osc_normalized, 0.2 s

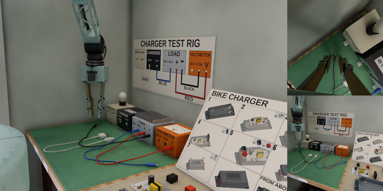R 838 -581 73, 0 0 -100, -68 -74 0, 30. Camera -359 -100 398, 83 -53 -18, -54 -84 2

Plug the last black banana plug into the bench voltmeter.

[-0.035, 0.037, -0.061, 0.000, 0.000, 0.000, 0.73]
